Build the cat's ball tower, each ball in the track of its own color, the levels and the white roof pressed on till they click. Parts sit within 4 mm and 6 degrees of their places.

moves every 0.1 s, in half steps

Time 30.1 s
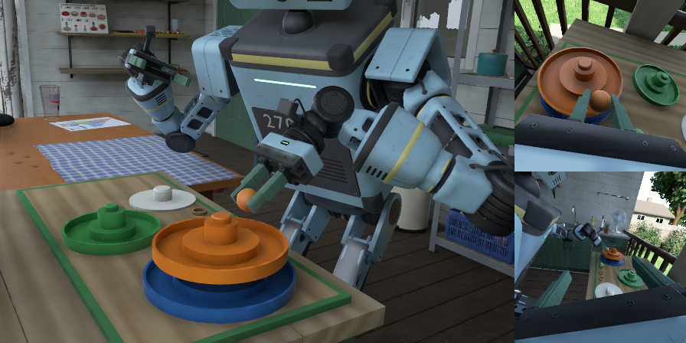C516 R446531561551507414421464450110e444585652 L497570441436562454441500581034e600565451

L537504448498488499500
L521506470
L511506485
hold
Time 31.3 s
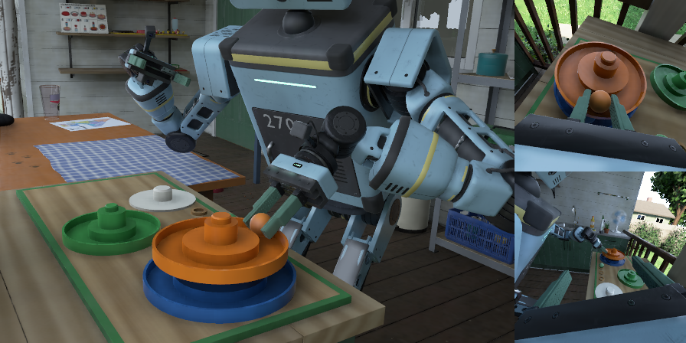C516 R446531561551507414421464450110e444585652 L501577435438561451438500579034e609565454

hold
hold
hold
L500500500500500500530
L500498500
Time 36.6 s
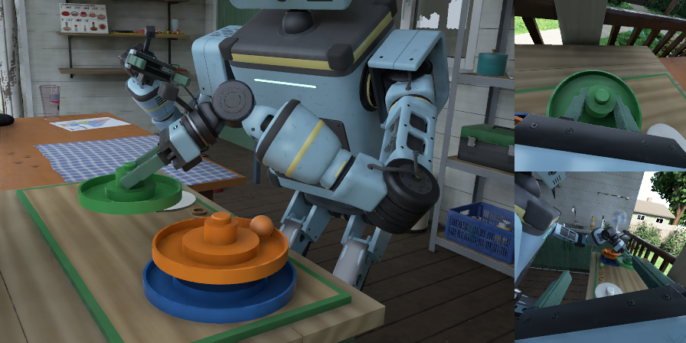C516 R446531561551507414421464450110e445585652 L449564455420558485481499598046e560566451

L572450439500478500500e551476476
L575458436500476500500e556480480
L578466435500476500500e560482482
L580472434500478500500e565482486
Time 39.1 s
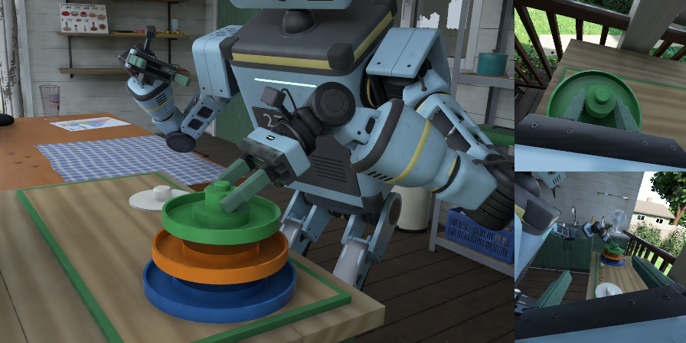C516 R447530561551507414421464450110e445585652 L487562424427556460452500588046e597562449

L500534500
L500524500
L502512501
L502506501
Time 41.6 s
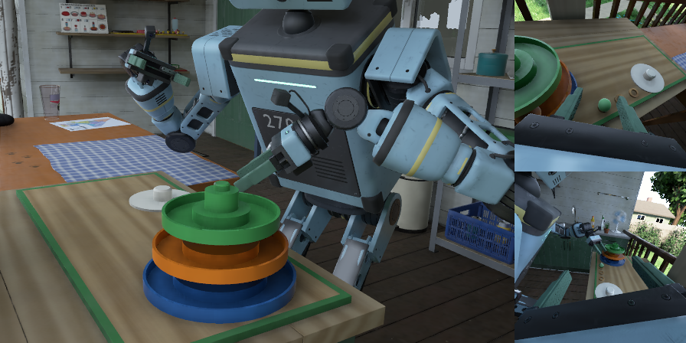C516 R446530561551507414421464450110e444585652 L494569467421561504506500600062e608561452

L499552534500514500500
L497536516
L498522506
hold
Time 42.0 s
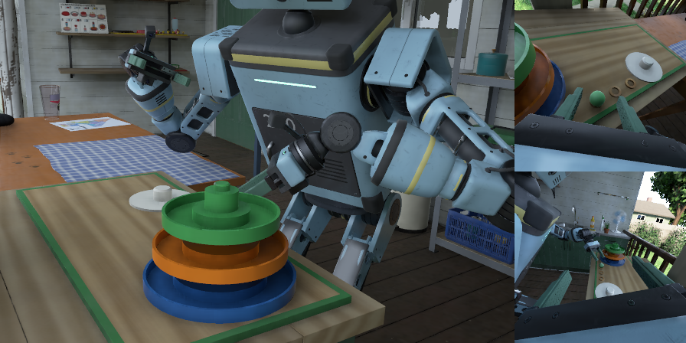C516 R446530561551507414421464450110e444585652 L493578472421561509512500599062e609565454

hold
hold
L496510500501500498488
L488522502
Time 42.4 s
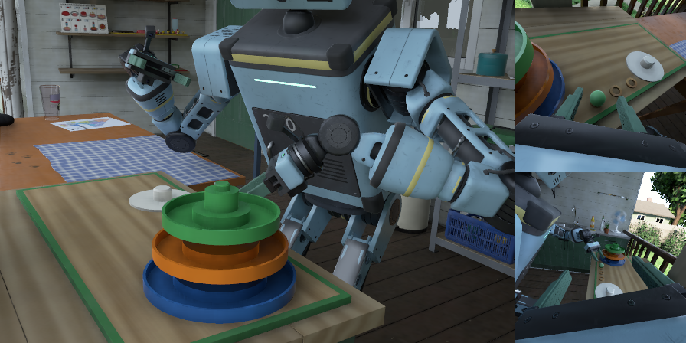C516 R446530561551507414421464450110e444585652 L493579472422562509512500599054e609566454

L481536503
L477544503
L480542502
L484534502
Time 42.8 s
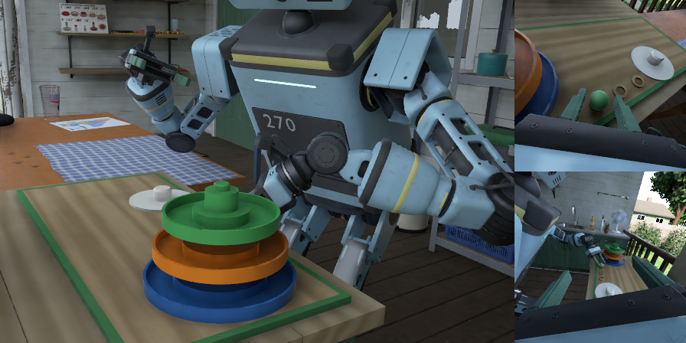C516 R446531561551507414421464450110e444585652 L488588473422562510512500599050e605571456

L489522500
L494514499
hold
hold
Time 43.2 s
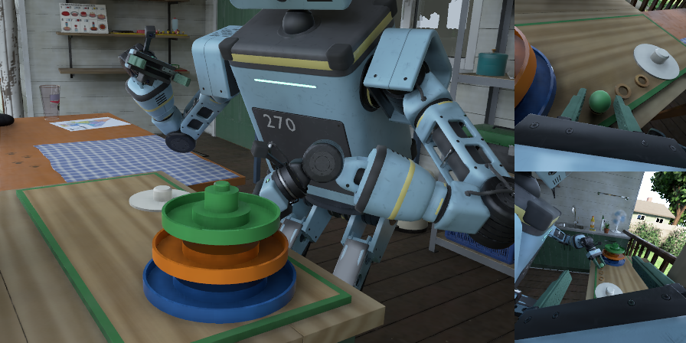C516 R446531561551507414421464450110e444585652 L487590473422562509512500599050e604573457

L500500500
hold
L500500500500500500480
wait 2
L500500500500500500492
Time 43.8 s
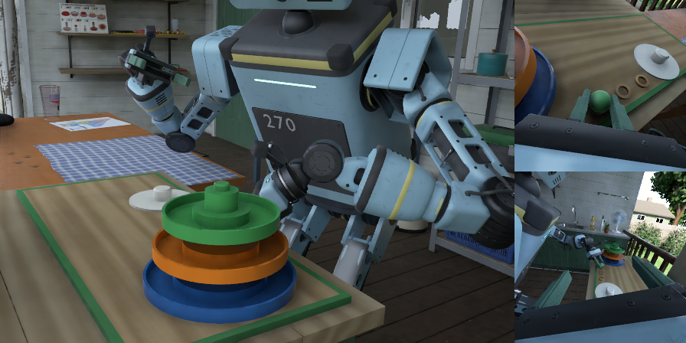C516 R446531561551507414421464450110e444585652 L487590473422562509512500599034e604573457

L500498500
L500486500
L501468498500498500504
L501442492500494500500e490478483
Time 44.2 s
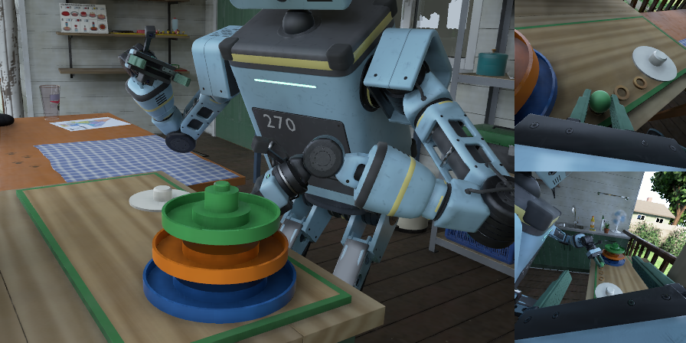C516 R446531561551507414421464450110e444585652 L487587473422562509511500599034e604573456

L504420484500486500500e486470477
L507412473500478500500e484468476
L511414459500470500500
L514422447500466500500
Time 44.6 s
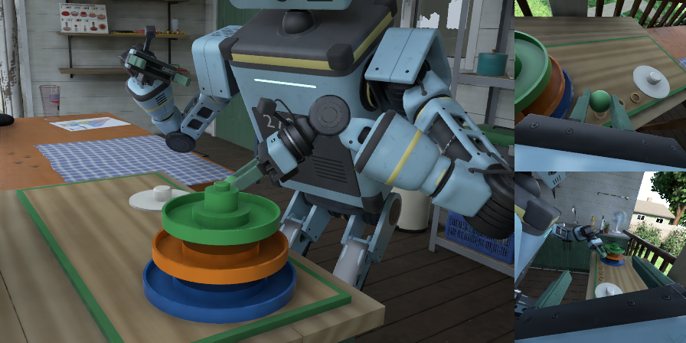C516 R446531561551507414421464450110e444585652 L489570467421562497496500600034e600566451

L518436438500464500500
L522448429500464500500
L525460421500464500500
L527474411499466502500
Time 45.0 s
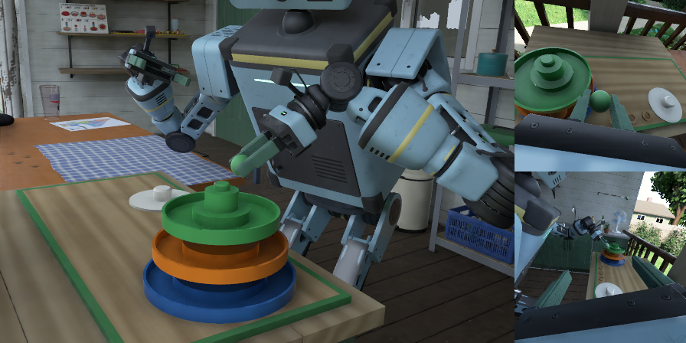C516 R446531561551507414421464450110e445585652 L493558452425562476470500595034e600560448

L528486408499468502500
L527498416500476500500
L522508433500484500500
L514514456
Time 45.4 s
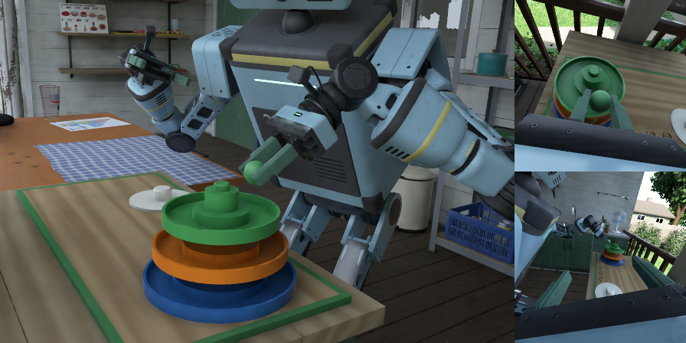C516 R446531561551507414421464450110e445585652 L499557434430561463453500588034e605558449

L508516477500496500500
L504510491
L501504498e504494500
hold
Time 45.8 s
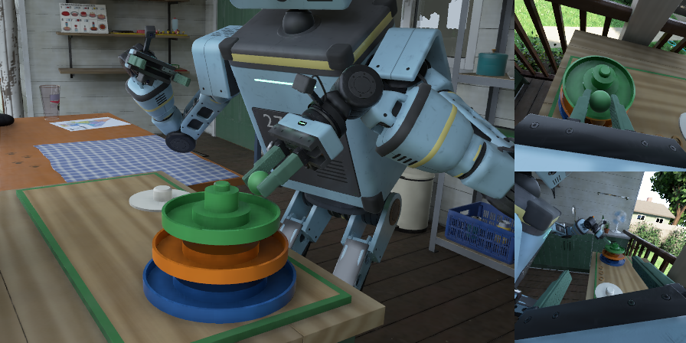C516 R446530561551507414421464450110e445585652 L500559431431561462451500587034e607558450

hold
L500510500
L500520500
L500526500
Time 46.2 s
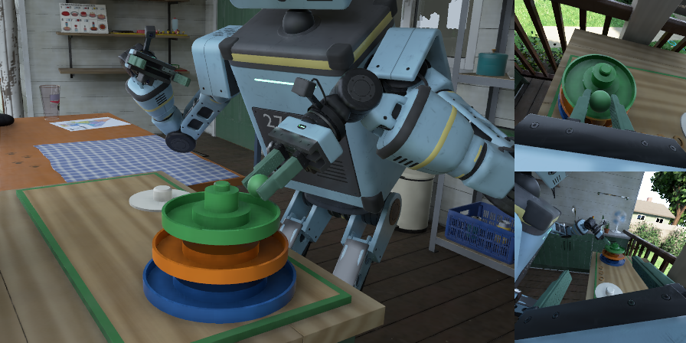C516 R446531561551507414421464450110e445585652 L500561431431561462451500587034e608558450

L500526500
L500520500
L500512500
L500506500
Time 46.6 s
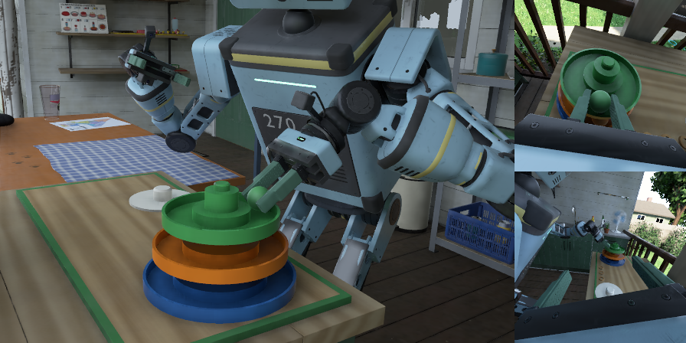C516 R446531561551507414421464450110e445585652 L500565431431561462451500587034e609560451

hold
hold
L500500500500500500522
hold
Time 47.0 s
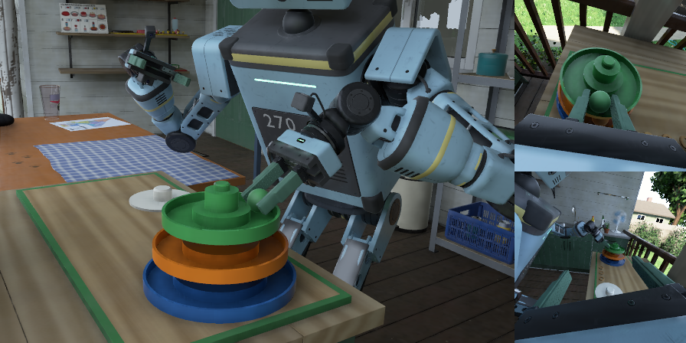C516 R446531561551507414421464450110e445585652 L500566431431561462451500587044e609560451

L500498500
hold
L500496500
L500484504
